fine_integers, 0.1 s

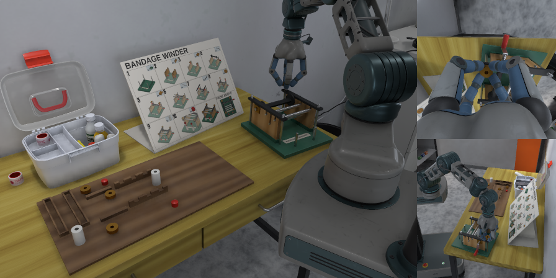R 400 -523 143, 0 0 -100, -39 92 0, 21, tips 0 -20 156, 20 0 156, 0 20 156, -20 0 156. Base. Camera 32 637 624, 44 -73 -52, -86 -52 0
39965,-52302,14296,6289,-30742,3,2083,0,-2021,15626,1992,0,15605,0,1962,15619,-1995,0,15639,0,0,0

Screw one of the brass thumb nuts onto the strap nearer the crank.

40004,-52301,13952,6292,-30744,12,637,0,-1201,15242,773,0,15024,0,753,15037,-690,0,15040,3,-1,-4
